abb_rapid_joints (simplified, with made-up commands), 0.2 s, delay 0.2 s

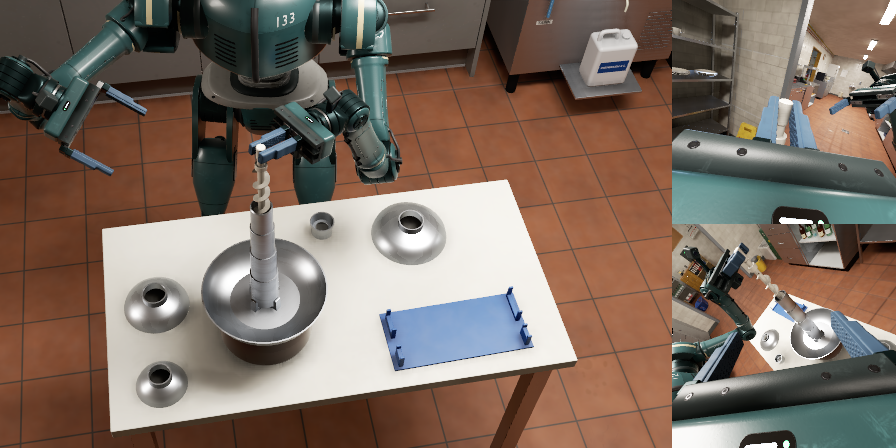R joints 74 39 -19 83 -73 94 -5, 516 -198 1291, 23 88 -42, 84 -40 -38, 110. L joints 51 8 -13 112 -131 57 -4, 552 41 1314, 67 -72 18, -73 -68 0, 15. Torso joints 414. Base. Camera 1576 140 2470, -60 2 -80, -2 100 4
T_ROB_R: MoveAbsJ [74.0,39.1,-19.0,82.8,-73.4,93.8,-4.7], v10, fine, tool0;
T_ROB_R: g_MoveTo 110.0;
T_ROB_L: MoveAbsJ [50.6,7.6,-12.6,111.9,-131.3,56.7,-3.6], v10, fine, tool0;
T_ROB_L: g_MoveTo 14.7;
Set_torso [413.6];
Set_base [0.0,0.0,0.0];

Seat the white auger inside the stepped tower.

T_ROB_R: MoveAbsJ [74.0,39.1,-19.0,82.9,-73.4,93.8,-4.6], v10, fine, tool0;
T_ROB_L: MoveAbsJ [38.2,9.9,-14.1,114.3,-128.0,48.2,-11.5], v300, fine, tool0;
T_ROB_L: g_MoveTo 0.0;
Set_base [-0.3,0.1,0.0];
